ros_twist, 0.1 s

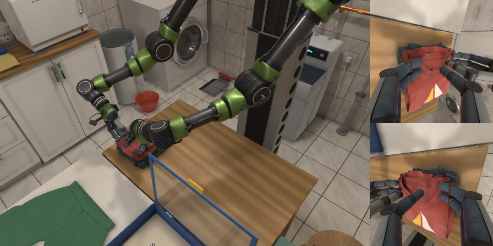R 608 -261 94, 2 50 -87, 4 -87 -50, 28, tips 0 -24 145, 12 22 146, -12 21 147. L 605 -174 117, 4 -50 -87, 2 -87 50, 33, tips 0 25 146, 12 -25 147, -12 -26 147. Base. Camera 955 486 909, -49 -52 -70, -68 73 -5

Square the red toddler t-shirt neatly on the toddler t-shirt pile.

right_twist: {linear: {x: 0.000, y: 0.000, z: 0.000}, angular: {x: 0.00, y: 0.00, z: 0.00}}
right_gripper: {position: 0.031}
right_thumb: {thumb_x: 0.000, thumb_y: 0.000, thumb_z: 0.000}
right_index: {index_x: 0.000, index_y: 0.000, index_z: 0.000}
right_middle: {middle_x: 0.000, middle_y: 0.013, middle_z: -0.008}
left_twist: {linear: {x: -0.061, y: 0.009, z: 0.053}, angular: {x: 0.35, y: -0.05, z: 0.00}}
left_gripper: {position: 0.035}
left_thumb: {thumb_x: 0.000, thumb_y: 0.000, thumb_z: 0.000}
left_index: {index_x: 0.000, index_y: 0.000, index_z: 0.000}
left_middle: {middle_x: 0.000, middle_y: 0.000, middle_z: 0.000}
cmd_vel: {linear: {x: 0.000, y: 0.000}, angular: {z: 0.00}}
